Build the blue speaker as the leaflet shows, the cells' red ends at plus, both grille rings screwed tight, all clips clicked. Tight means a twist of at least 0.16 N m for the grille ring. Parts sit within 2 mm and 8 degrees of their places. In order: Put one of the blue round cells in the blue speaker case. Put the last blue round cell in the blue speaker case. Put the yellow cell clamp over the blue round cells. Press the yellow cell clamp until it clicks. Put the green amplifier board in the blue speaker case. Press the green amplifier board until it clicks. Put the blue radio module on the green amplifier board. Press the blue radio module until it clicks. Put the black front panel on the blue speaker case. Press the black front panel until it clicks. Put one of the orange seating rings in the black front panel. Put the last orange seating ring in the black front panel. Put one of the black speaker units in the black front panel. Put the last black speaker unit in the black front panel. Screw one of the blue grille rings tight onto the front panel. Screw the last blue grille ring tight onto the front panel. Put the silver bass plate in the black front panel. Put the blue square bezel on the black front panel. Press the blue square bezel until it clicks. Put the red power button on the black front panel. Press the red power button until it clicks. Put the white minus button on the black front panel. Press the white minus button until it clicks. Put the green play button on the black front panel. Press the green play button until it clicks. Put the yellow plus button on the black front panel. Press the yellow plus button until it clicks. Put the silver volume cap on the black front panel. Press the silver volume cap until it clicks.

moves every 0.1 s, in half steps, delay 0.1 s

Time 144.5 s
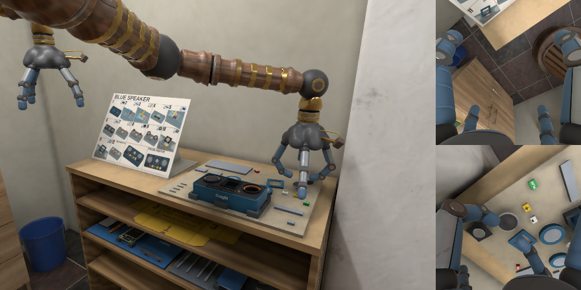C517 R566584425499600499405499530046t500467663i646500657m500533663r354500657e465497409 L360531468500600500595500470196t500610679i610500679m500390679r390500679e264452425

hold
hold
hold
hold
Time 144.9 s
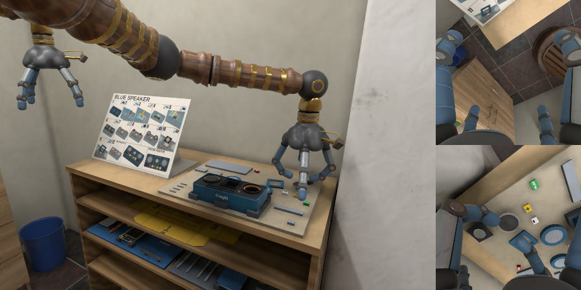C517 R566584425500600500405500530046t500467663i646500657m500533663r354500657e464497409 L359531468500600500595500470196t500610679i610500679m500390679r390500679e264452425

R500514497
R498528499
R500528497
R501520498
